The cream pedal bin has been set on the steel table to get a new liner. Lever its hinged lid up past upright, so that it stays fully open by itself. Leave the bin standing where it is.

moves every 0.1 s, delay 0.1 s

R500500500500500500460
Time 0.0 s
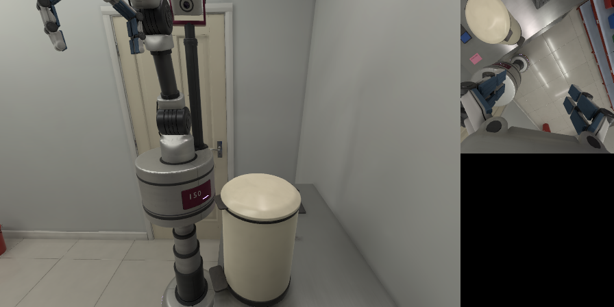C521 R437490362500600500427500432120e441459437

R501505500501501498460
R503513501502502496460
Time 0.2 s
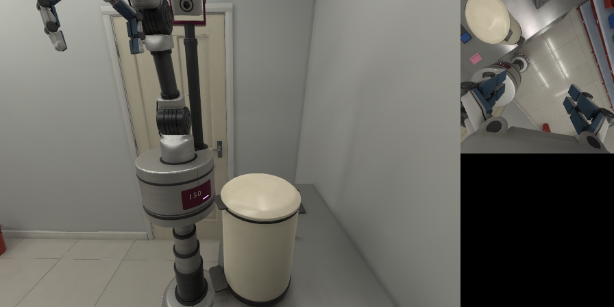C521 R437490362500600500427500432118e441459437

R505524502504503493460
R507533503506504490460
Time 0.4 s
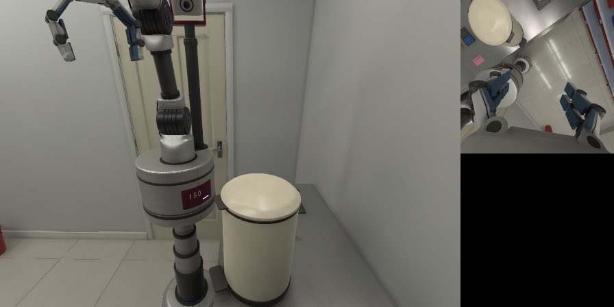C521 R438493362504600502426504433104e441459437

R509542503508505487460
R510549503509506485460
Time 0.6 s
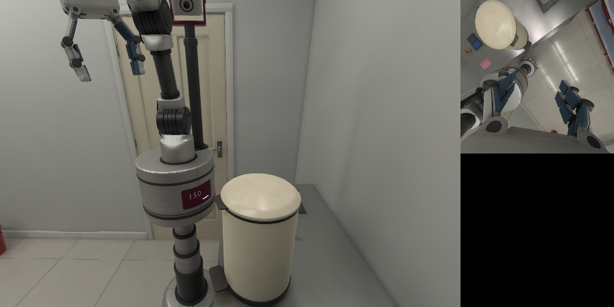C521 R440500363511599507424513436085e440459437

R510553503509506484460
R510554504509507484460
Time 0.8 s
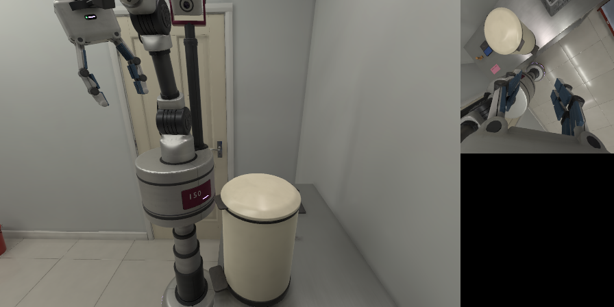C521 R442511363523597512424526441066e439459437

R510553504510507484460
R510553504510507483460
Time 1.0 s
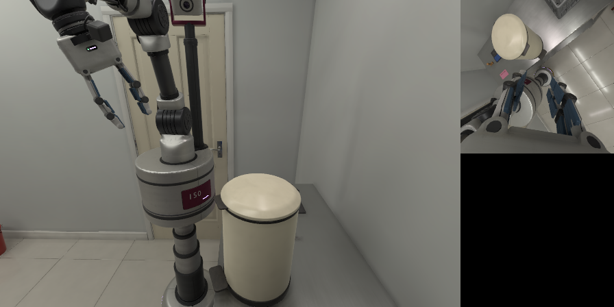C521 R444522364534592517425538446048e438459435

R509553503509507484460
R509553504509507484466
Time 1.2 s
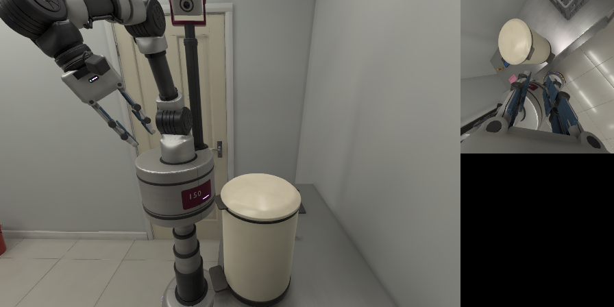C521 R446533365546586522428551453030e436461430

R510553505510506484500
R512553504510506484500
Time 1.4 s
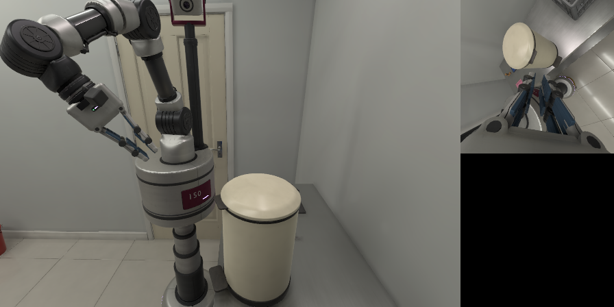C521 R448544366557579525432562460012e433463425

R512553503509507484500
R514552504509507484500
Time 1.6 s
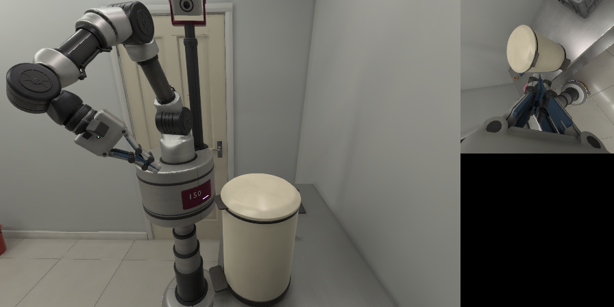C521 R451555366566569528438572468000e430467418

R514546505508507485500
R514539505507505488500
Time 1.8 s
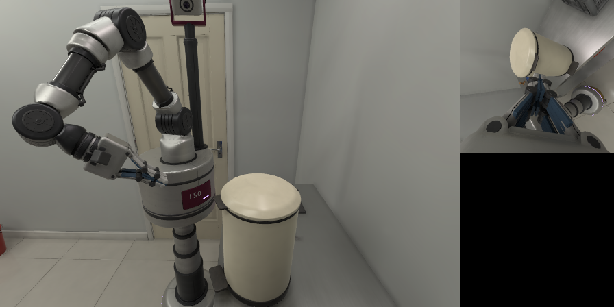C521 R454565367575559528446580476000e426472410

R512529504506504491500
R509520503504503494500
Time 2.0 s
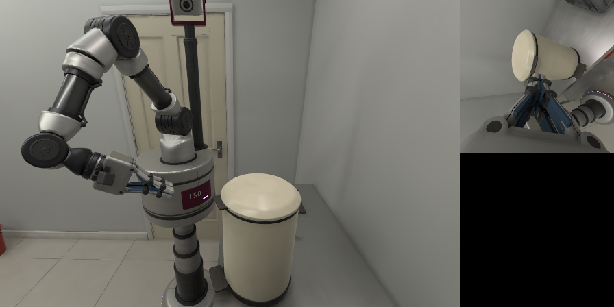C521 R456573368581551528452586482000e423478404

R505511502502502497500
hold
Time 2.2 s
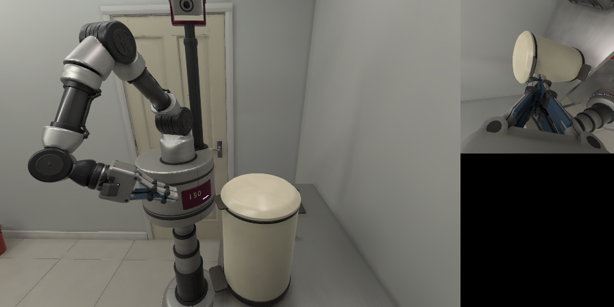C521 R458576369583547528455588485000e422481400

R500501501
R500500500500500500500
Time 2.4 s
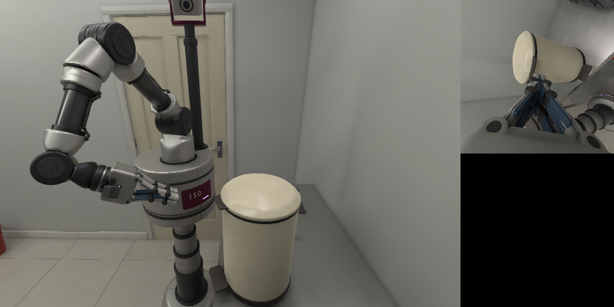C521 R458577369584547528455588485000e421482399

hold
R501502500
R504507501
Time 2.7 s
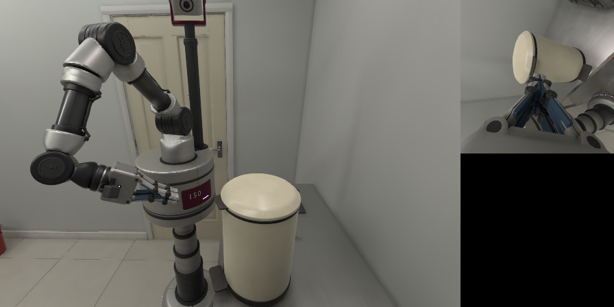C521 R458577369584547528456588485000e421482399

R510514503500500499500
R516522505501500497500
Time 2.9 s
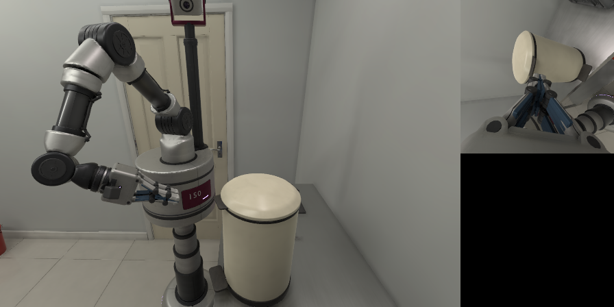C521 R459578369584547528455588485000e421483398

R521528507501500496500
R525531508502500495500
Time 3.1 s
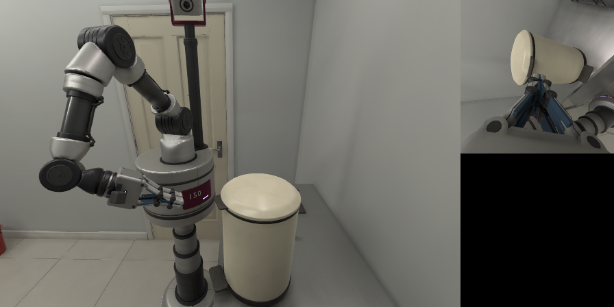C521 R462582370585545528457589486000e422485396

R527530509502500494500
R526526509502500494500
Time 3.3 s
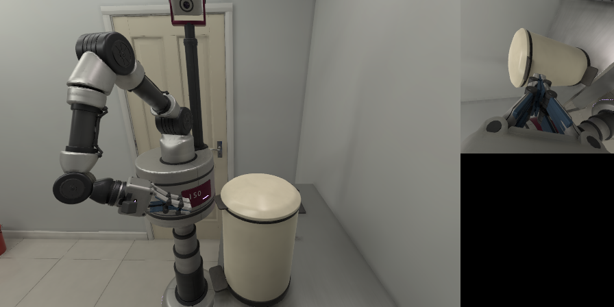C521 R467588372586542529460591487000e423490392

R524520508501501495500
R522515508501501497500
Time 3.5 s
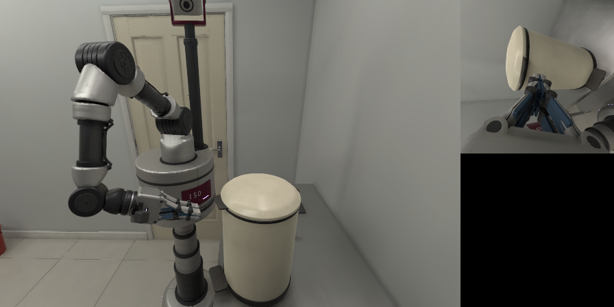C521 R472594374588537530465593488000e424495387

R521511507
R520506507500500499500
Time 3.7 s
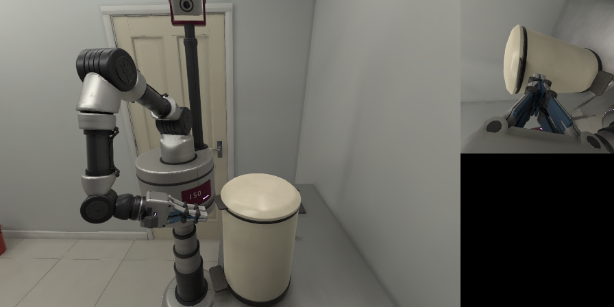C521 R477598375589535530467594489000e426498385

R518500506
R514493505
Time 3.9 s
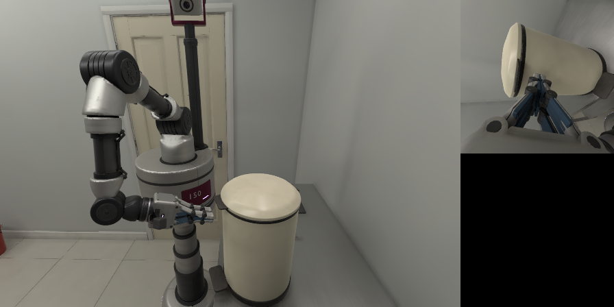C521 R481599377589534530468594489000e429499383

R510486504
R506482502
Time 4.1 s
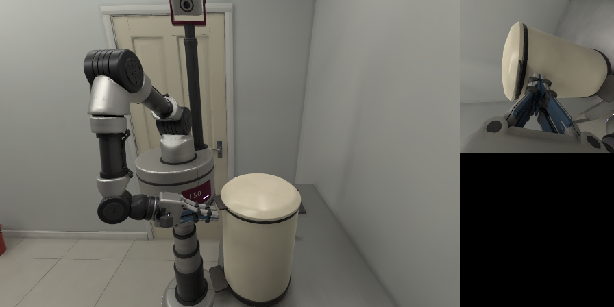C521 R484598378589534530468594489000e431498384

R502480501
R501478500
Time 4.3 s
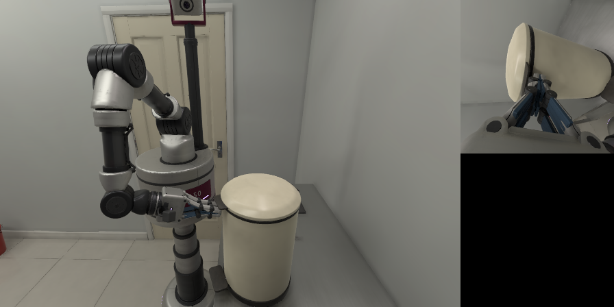C521 R486594378589534529468594489000e432495386

R501475500
R504470501
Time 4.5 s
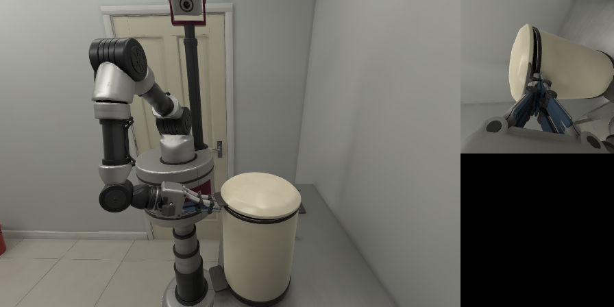C521 R486590378589534529467594489000e433491388

R507464502501500499500
R511457504
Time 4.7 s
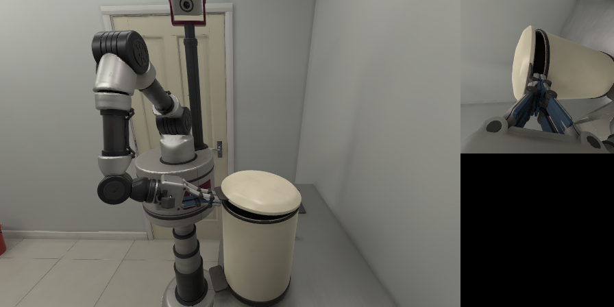C521 R486584378589534529467594489000e433487392

R515453505501500498500
R520452507
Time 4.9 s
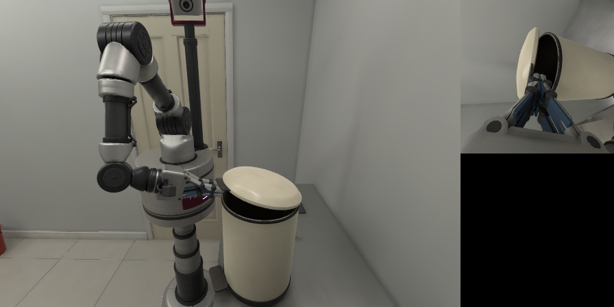C521 R488576379589534529468594490000e435481397

R524453508501500497500
R527455509501500497500
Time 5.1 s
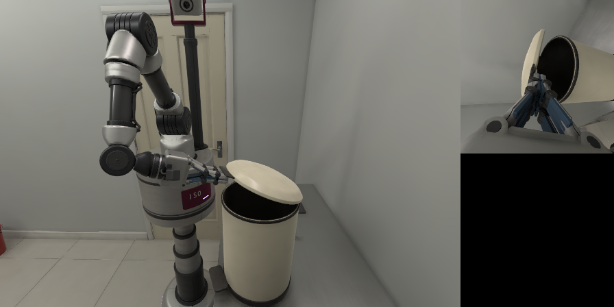C521 R492566380590533530469594490000e438475404

R530456510501500497500
R533458511501499497500
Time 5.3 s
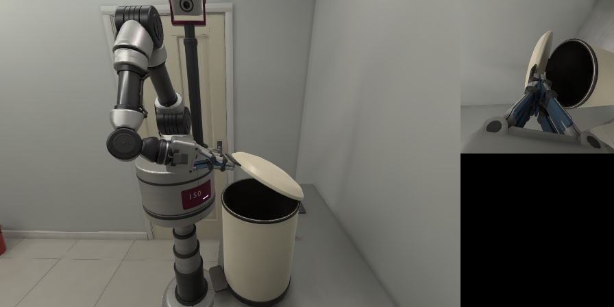C521 R497557382590531530470595491000e441470411

R536461512501500497500
R539465513501500497500
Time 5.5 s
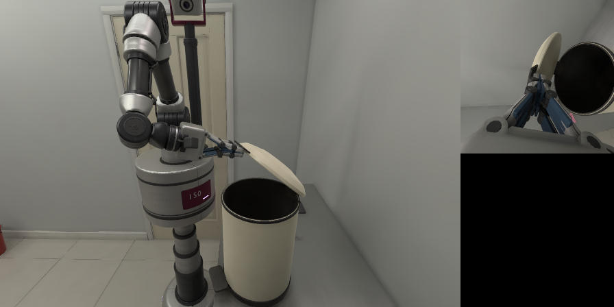C521 R504548384591530530472595491000e444466418

R541469513501500497500
R544474514501500497500
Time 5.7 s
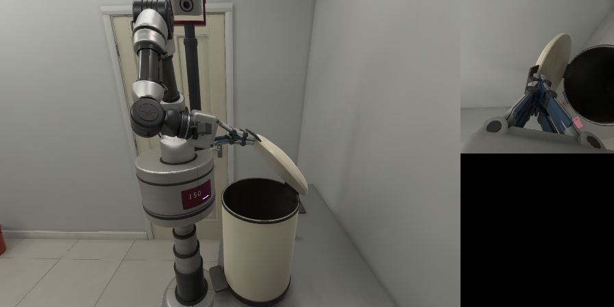C521 R512541387591528530473596491000e447463424

R545478514
R543482514500500498500
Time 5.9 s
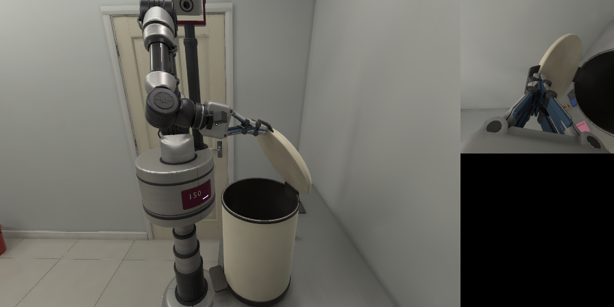C521 R521535390591526531475596492000e449462428

R540486513500500498500
R535491511
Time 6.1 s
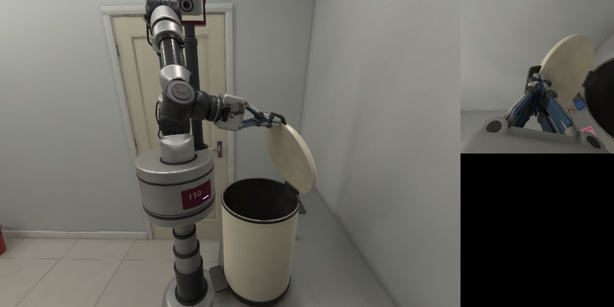C521 R530531393592526531476597492000e451461432

R531495509
R527498508
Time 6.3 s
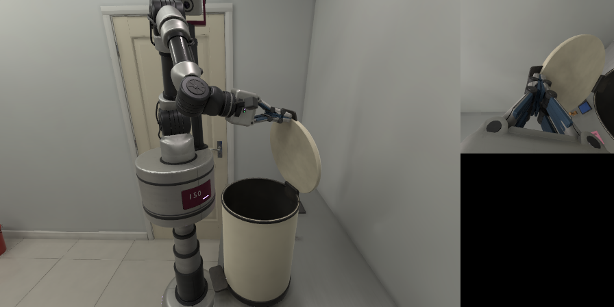C521 R538529396592525531477597492000e453460433

R523499507
R518500505
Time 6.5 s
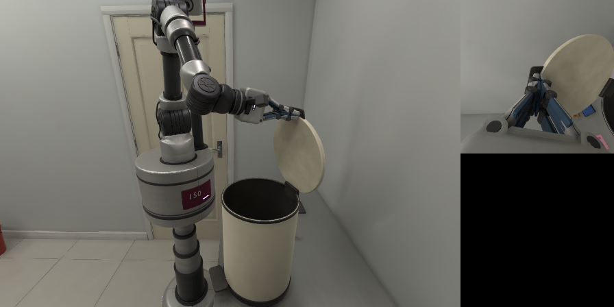C521 R543528397592524531477597492000e455460434

R515501504
R512501503
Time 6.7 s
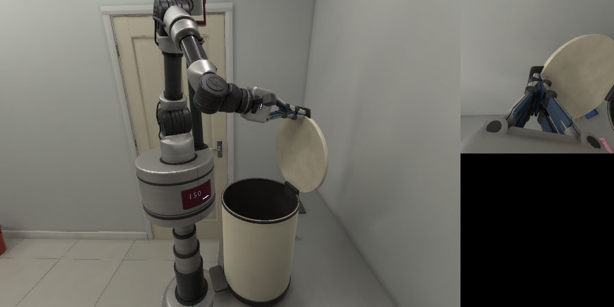C521 R547528399592524531477597492000e456461434

R509501503
hold
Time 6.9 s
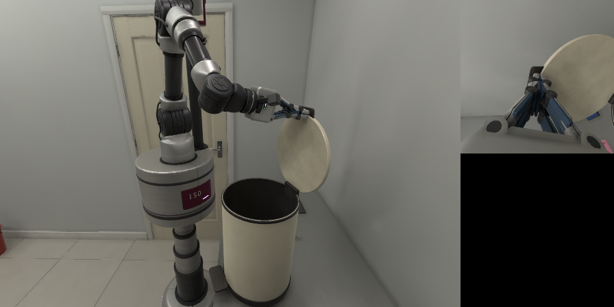C521 R550528400592524531477597492000e457461434

hold
R500500499
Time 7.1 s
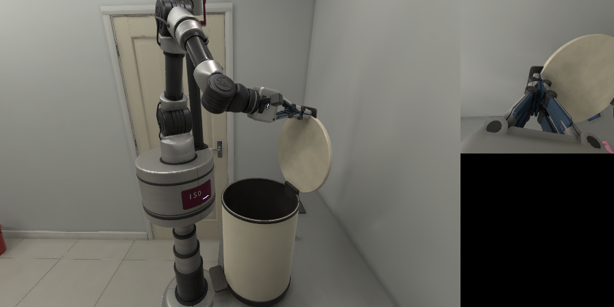C521 R551528400592525531477597492000e458461434

hold
hold
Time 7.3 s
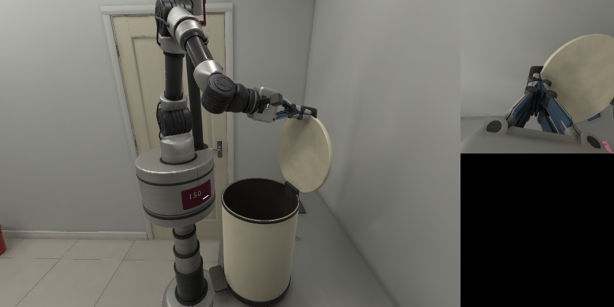C521 R551528400592524531477597492000e458461434

hold
R495500499500500500540
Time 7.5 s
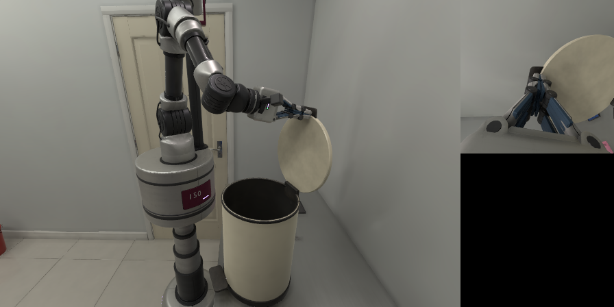C521 R551528400592524531477597492000e458461434

R489499497500500500540
R481498494500500500540
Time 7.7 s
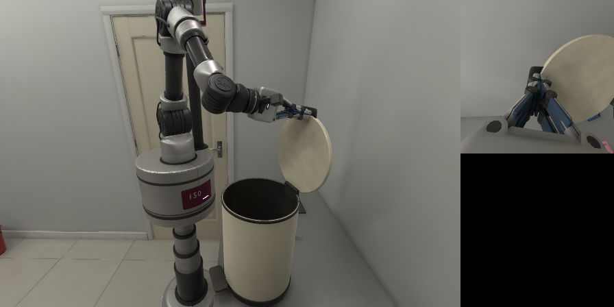C521 R551528400592524531477597492000e458461434

R475497492500500500540
R467496489500500500540
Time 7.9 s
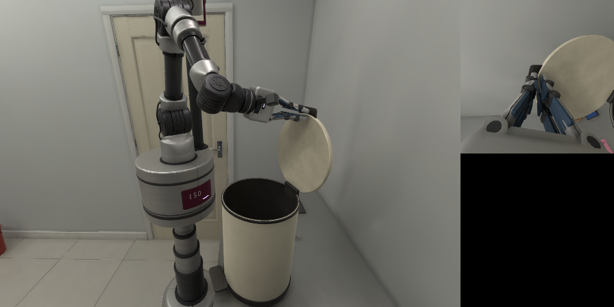C521 R547528399592525531477597492012e456461434

R462495487500500500540
R460495486500500500540
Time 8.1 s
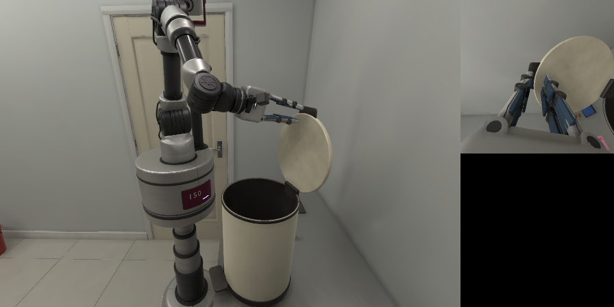C521 R541527397592524530477597492030e454460435

R461495487500500500540
R468496489500499500540
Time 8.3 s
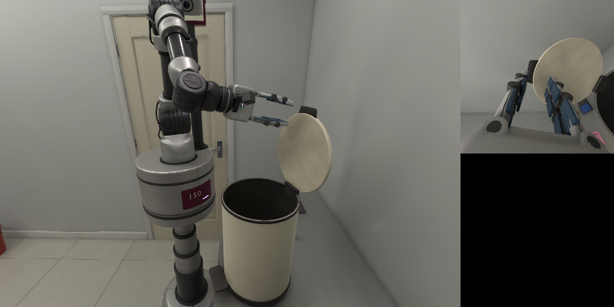C521 R532526394592524530477597492048e451460435

R475497492500499500540
R484499494500500500540
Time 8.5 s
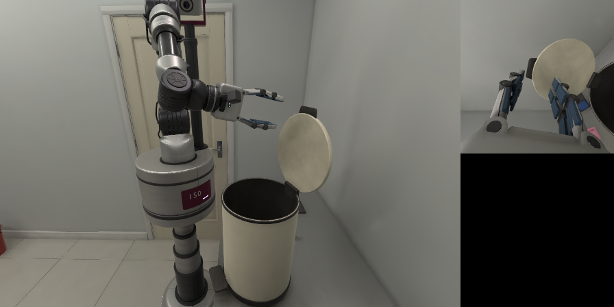C521 R525525391592524530477597492065e449459435

R490499496500500500540
R495500499500500500537
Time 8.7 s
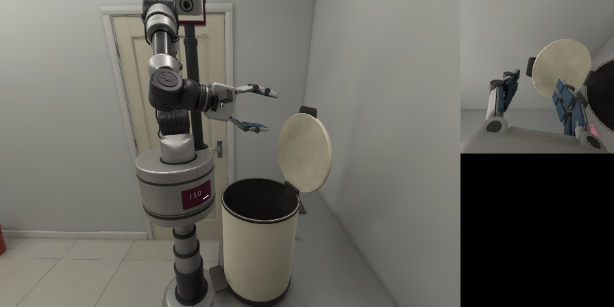C521 R522524390592524530477597492083e448460434

hold
hold
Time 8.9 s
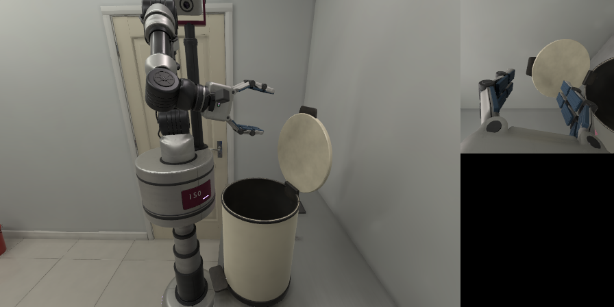C521 R520524390592524530477597492100e447460434

hold
hold
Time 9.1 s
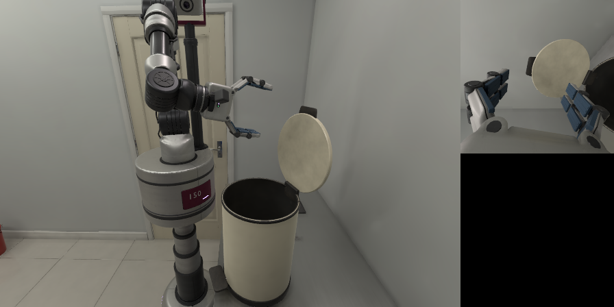C521 R520525390592524530477597492117e447460434

hold
hold
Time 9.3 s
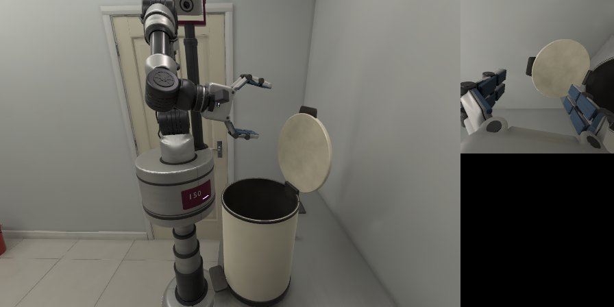C521 R520524390592524530477597492120e447460434

hold
hold
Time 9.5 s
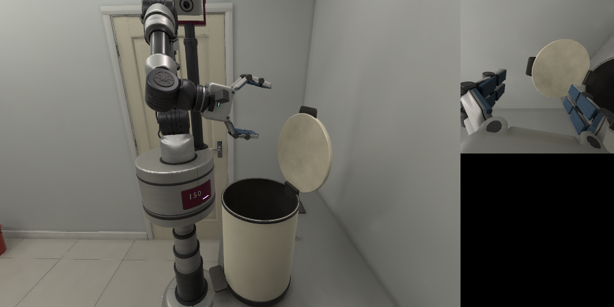C521 R520524390592524530477597492120e447460434

hold
hold
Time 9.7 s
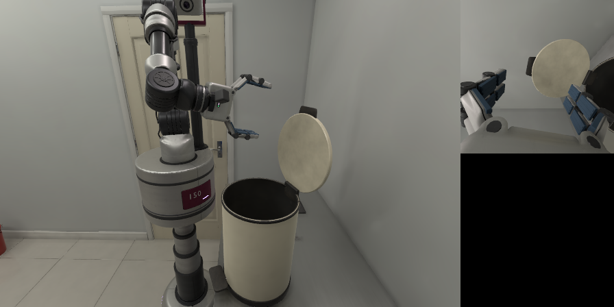C521 R520525390592524530477597492120e447460434

hold
hold
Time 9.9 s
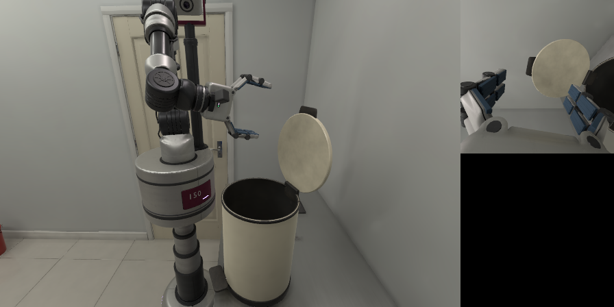C521 R520525390592524530477597492120e447460434

done
